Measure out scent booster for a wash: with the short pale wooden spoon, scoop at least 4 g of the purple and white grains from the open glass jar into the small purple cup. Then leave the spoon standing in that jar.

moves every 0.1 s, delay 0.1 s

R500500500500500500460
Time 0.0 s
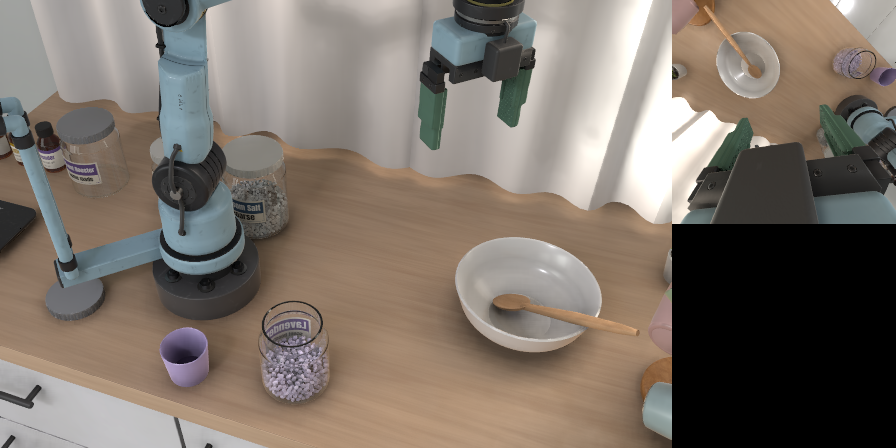C541 R538610413500600500409500458094

R510505496499499499460
R526514490497497498460
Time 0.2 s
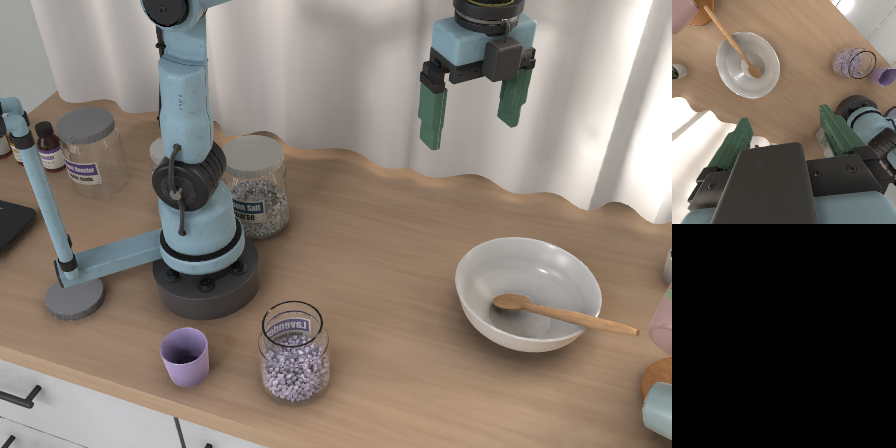C541 R538610413500600500409500458094

R537521485496495498460
R540523484496494498464
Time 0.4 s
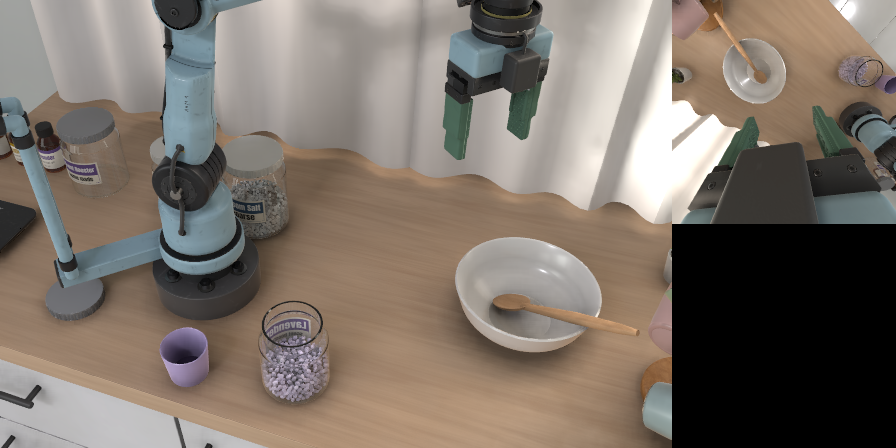C541 R545614411501600497411500455068

R540525484496494497500
R538526484496495497500
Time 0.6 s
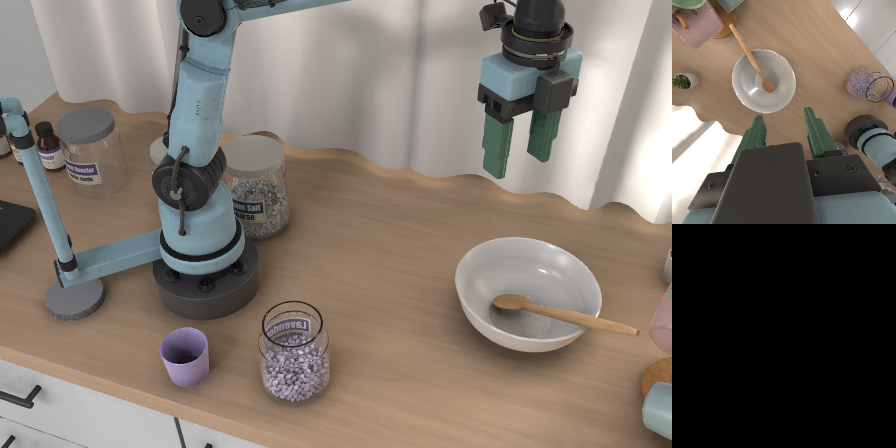C541 R553619407503600495413500451054

R538528484496495497500
R536529485496495497500
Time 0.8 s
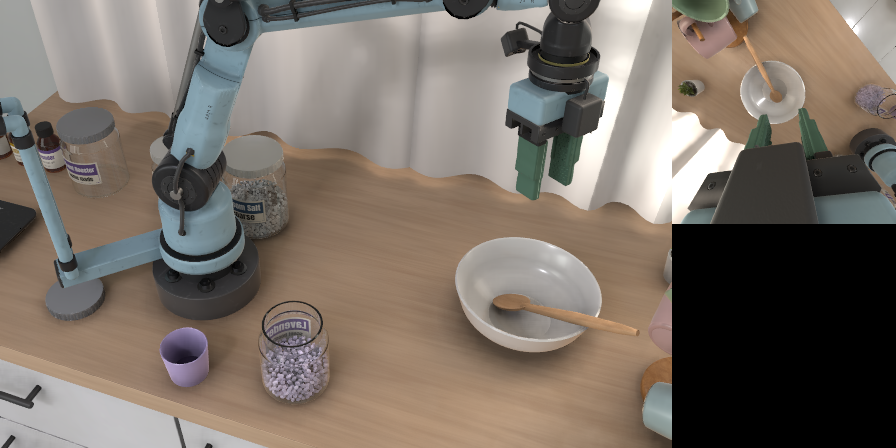C541 R562625404505600492415500448040

R534532485495494497500
R532534486495494497500
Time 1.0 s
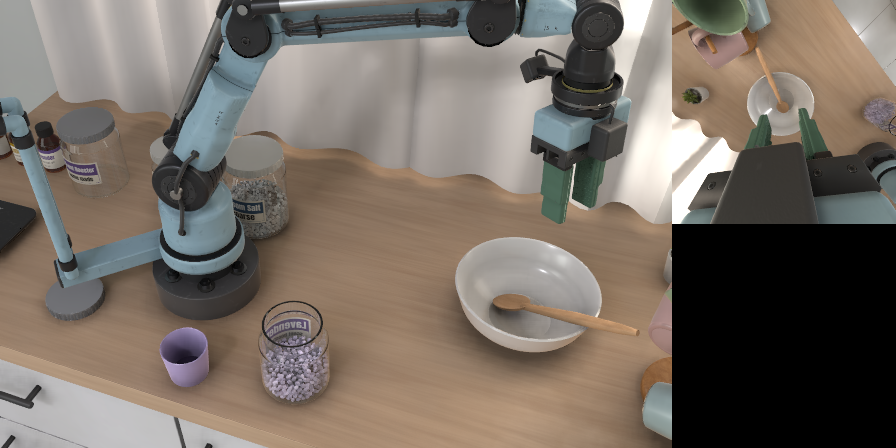C541 R569631401508599489417500445040

R528537488496495497500
R525539488496495497500
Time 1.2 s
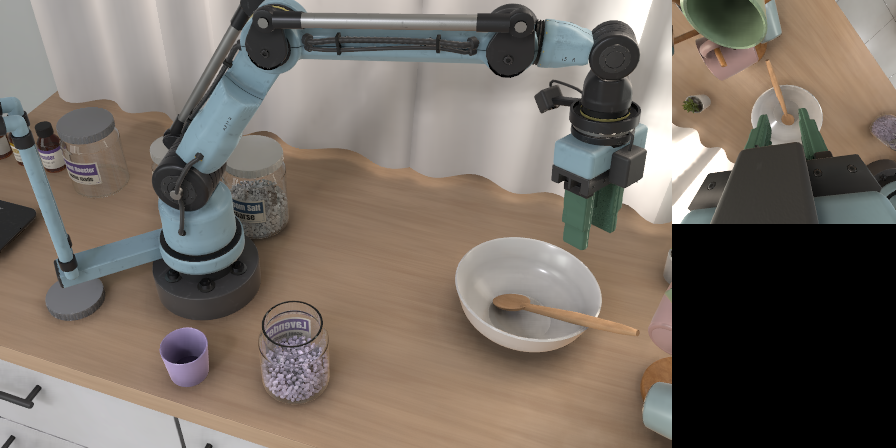C541 R576639398510599486419500441040

R519539490496496498500
R512537492497496498500
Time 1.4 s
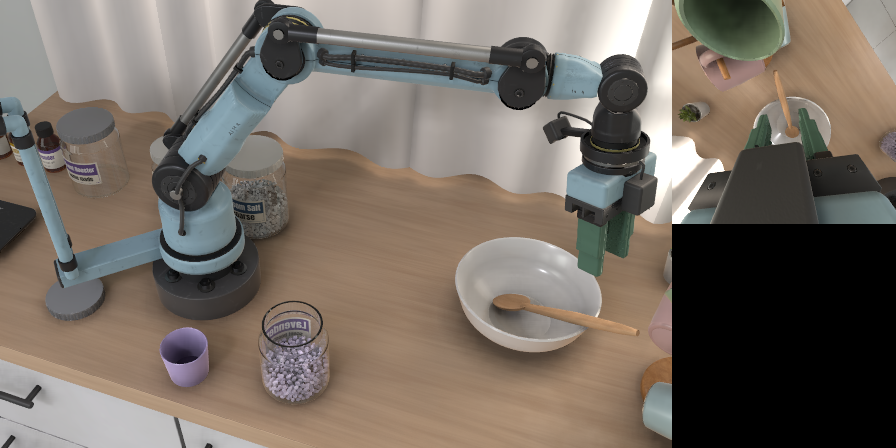C541 R581647395512598484421500438040

R506526496
R502511498499499499500
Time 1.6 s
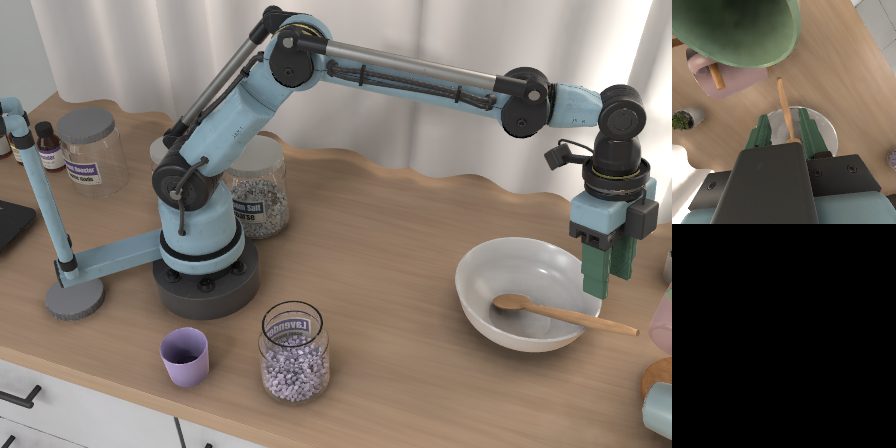C541 R583655394514597482423500436040

hold
hold
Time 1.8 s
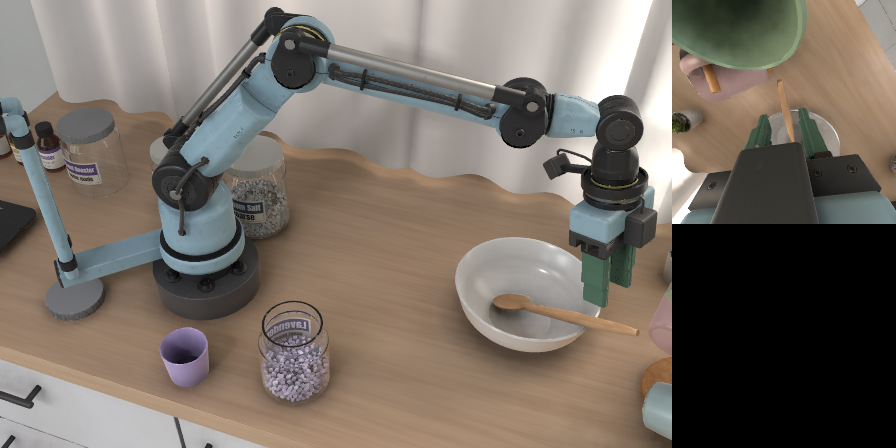C541 R583656394514597482423500436040

R502515497
R505529494
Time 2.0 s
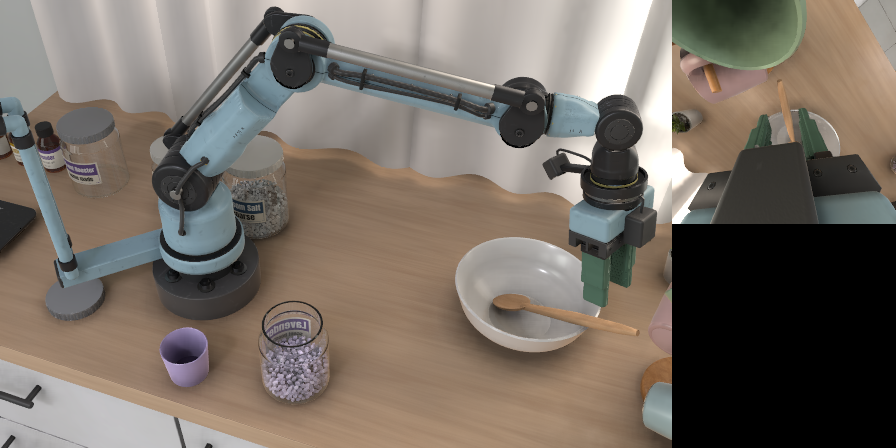C541 R583657394515597482423500436040

R505533493
R504529494
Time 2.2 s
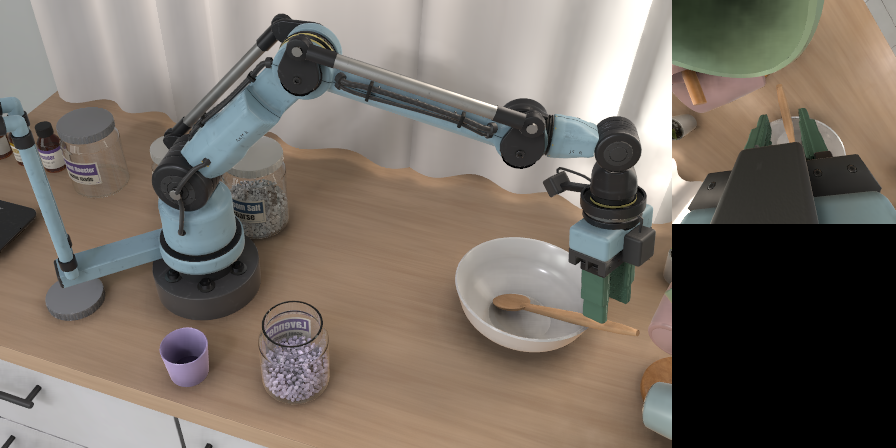C541 R584664392515597482423500436040

R503523495
R503517497
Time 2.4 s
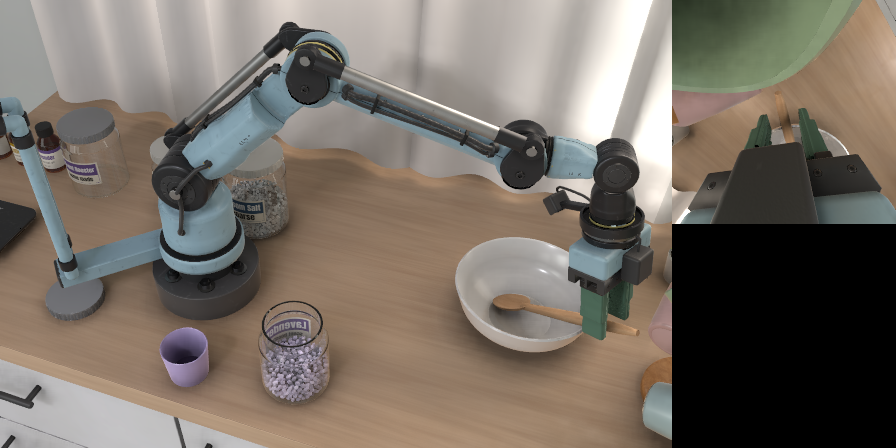C541 R585670391515597482423500436040

R501509499
hold
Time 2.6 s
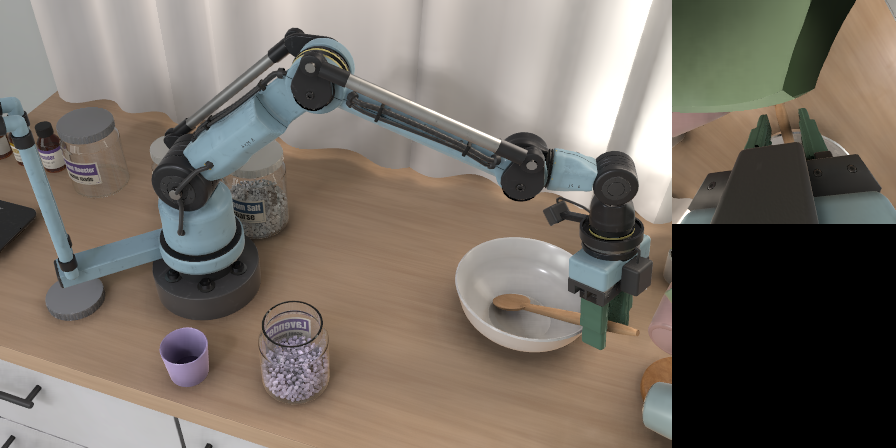C541 R586673390515597482423500436040

R500500500
hold
R500500500500500500460
hold
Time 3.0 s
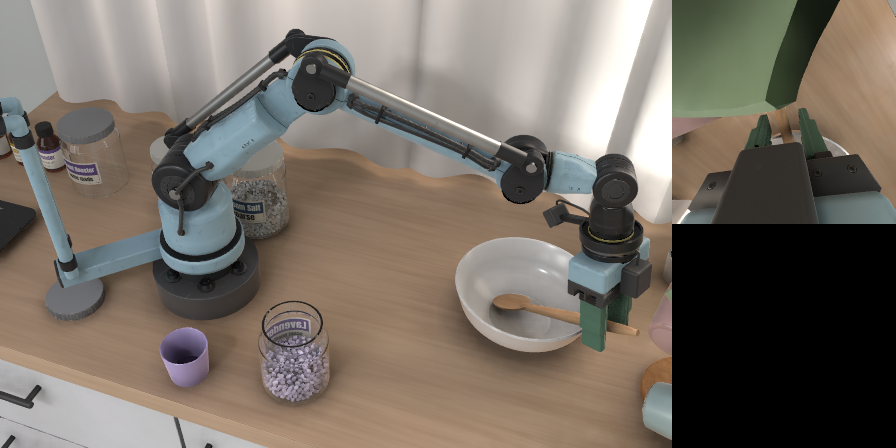C541 R586673390515597482423500436040

hold
hold
hold
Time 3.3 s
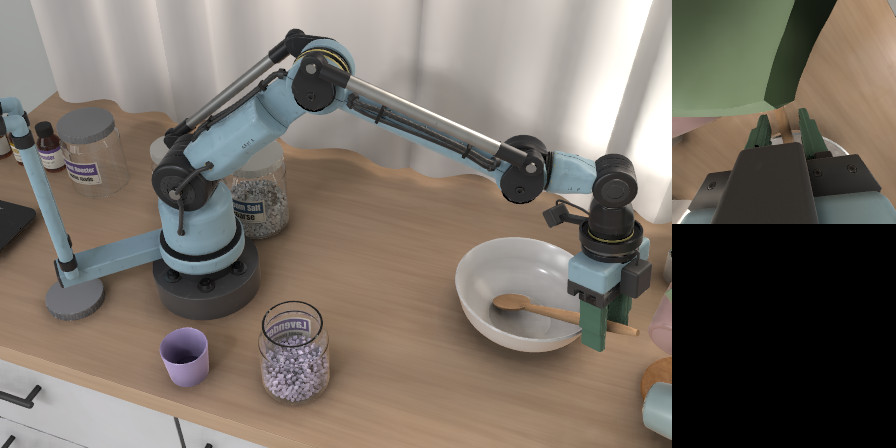C541 R586673390515597482423500436039

hold
hold
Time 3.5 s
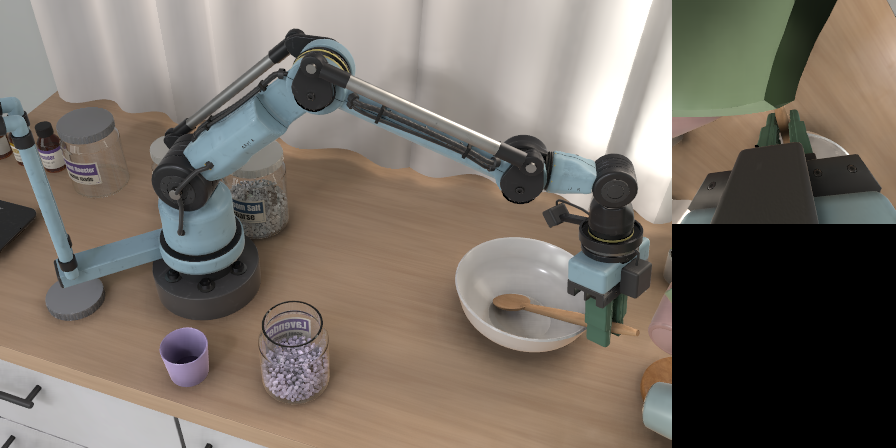C541 R586673390515597482423500436011

hold
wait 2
R494484500
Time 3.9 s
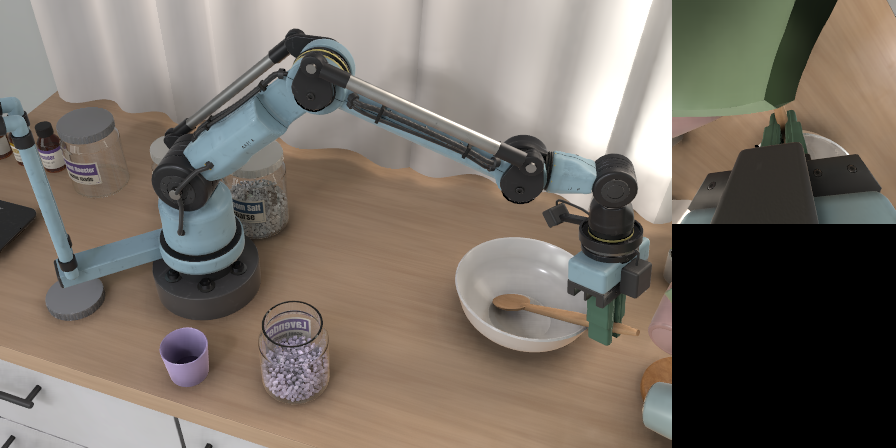C541 R586673390515597482423500436010

R486468501499501500500
R477459499498504500500
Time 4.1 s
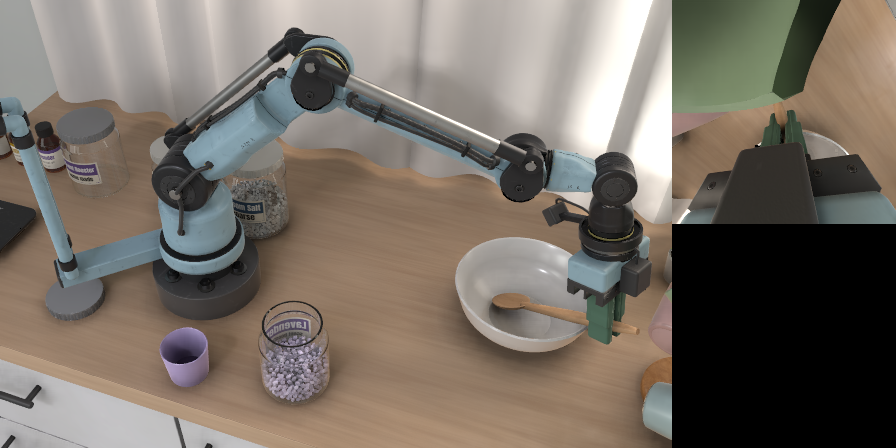C541 R585671390515597482423500436010

R471458497497509500500
R465460495495513500500
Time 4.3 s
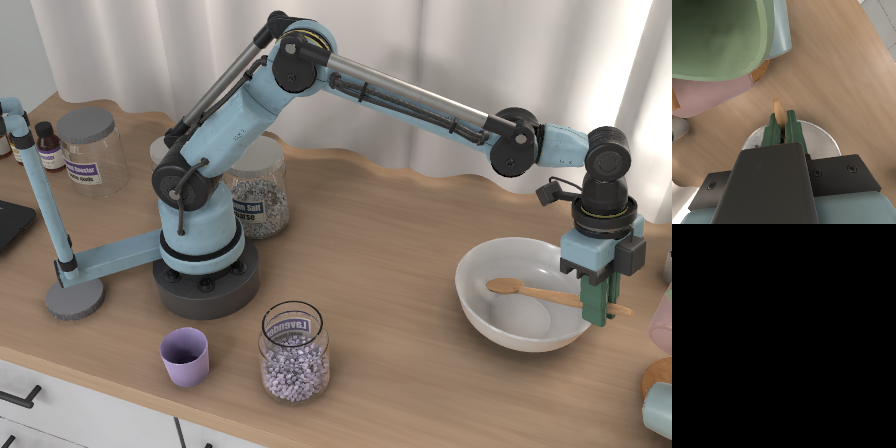C541 R580662390514597480422499438010

R460463493494515500500
R457467492494516500500
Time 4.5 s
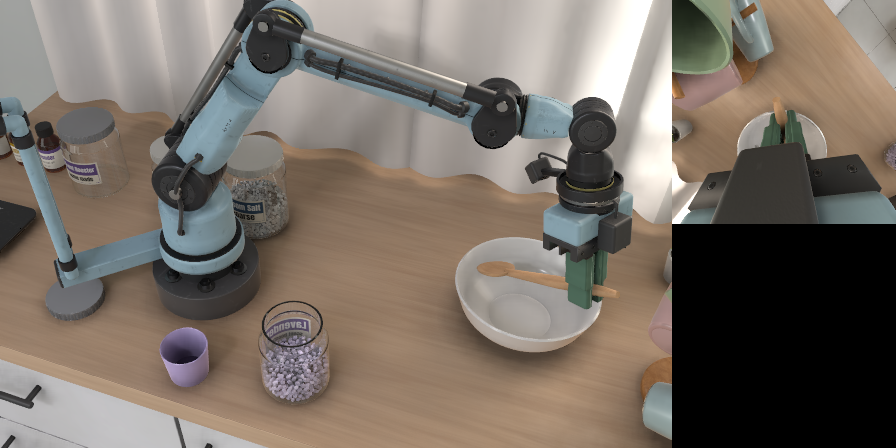C541 R573653389513596476416497445010

R454469490493517501500
R453472489493517501500
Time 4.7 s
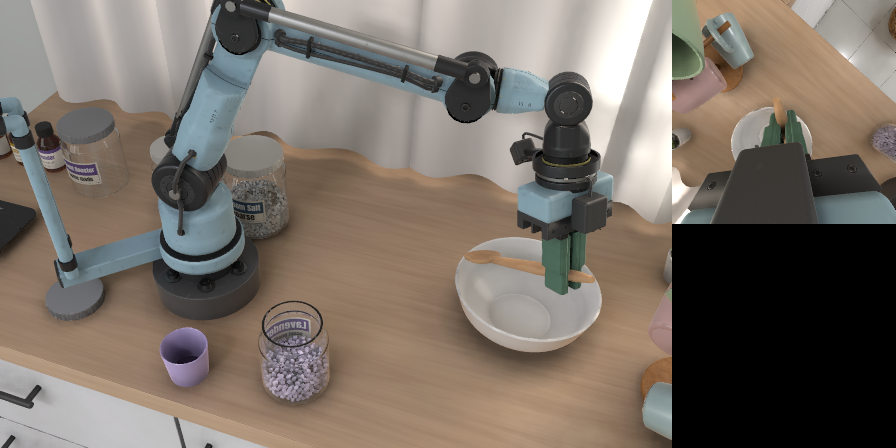C541 R564646388510595470410495456010

R452475489494517500500
R450477489494517500500
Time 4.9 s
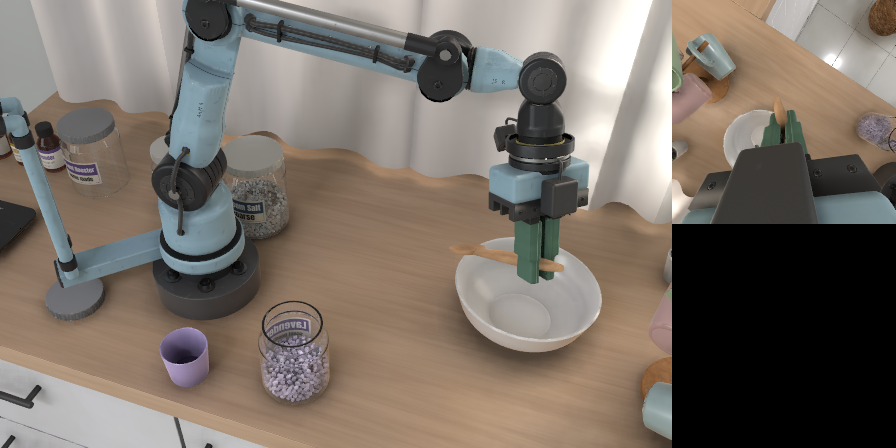C541 R554640385505593465406493467010

R450479489493517500500
R449481488493517500500
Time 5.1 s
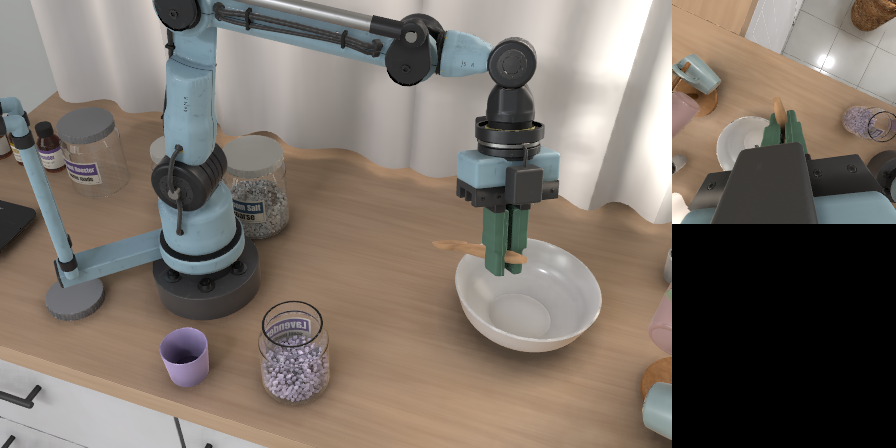C541 R543635383501592460402493480010

R449482488494517500500
R448484488494517500500
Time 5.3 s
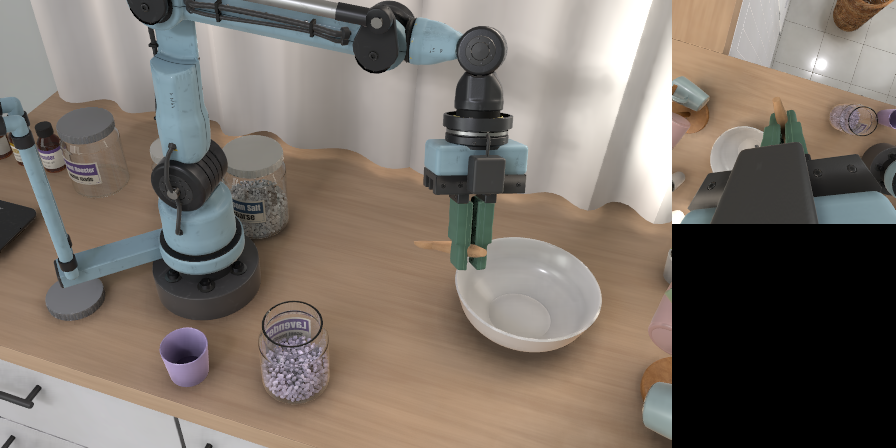C541 R533631380496589455401492493010

R447486488493517501500
R446488488493517501500
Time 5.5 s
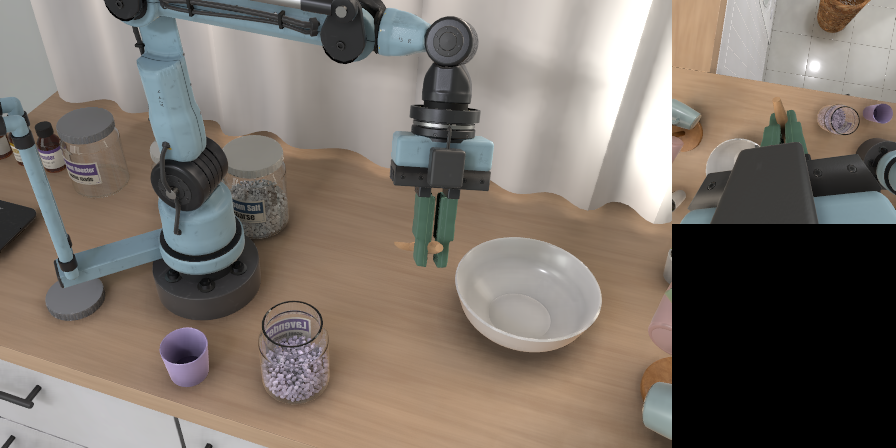C541 R522627378491588453400493505010

R446490488493517500500
R445492488494517500500
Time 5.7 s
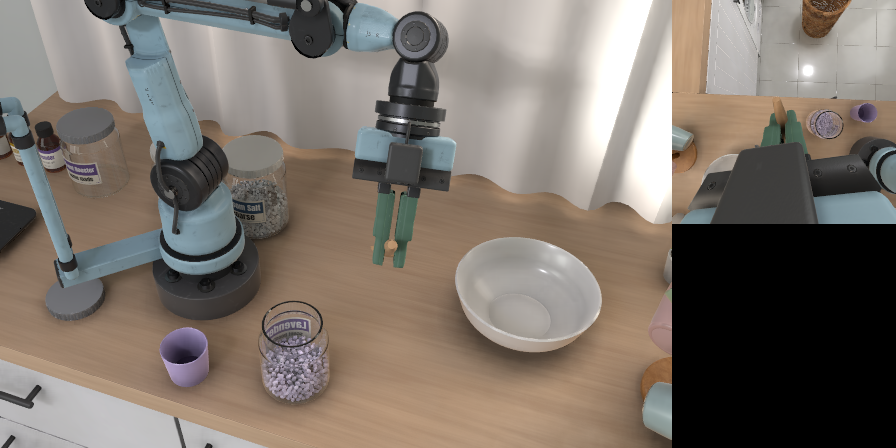C541 R510625375485585450402493518010

R445494488494517500500
R445498488493517500500
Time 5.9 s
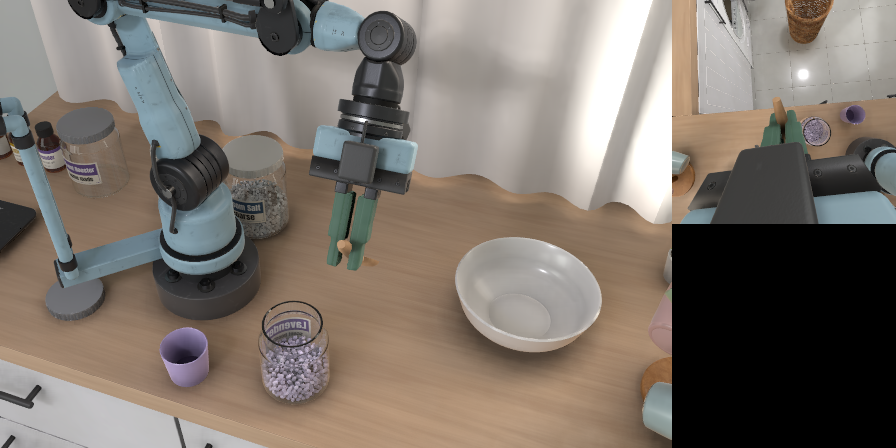C541 R499623373479583448405495530010

R447501489493516500500
R452505491494515501500
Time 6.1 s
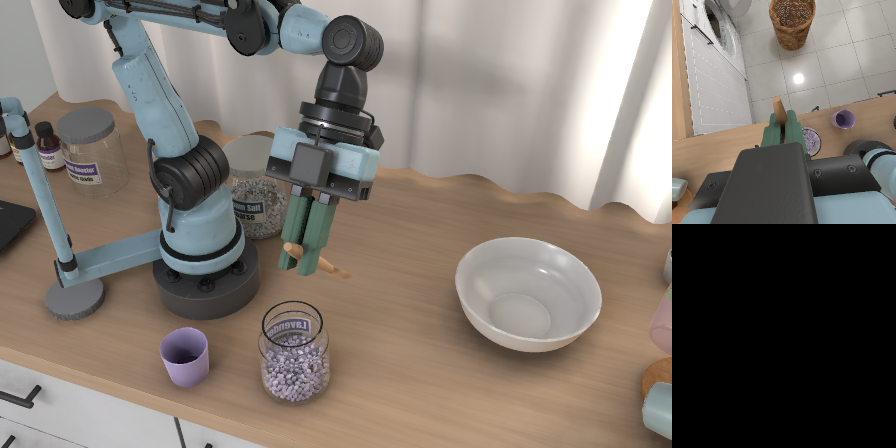C541 R487622370473580447409497542010

R460508492495513501500
R477506495
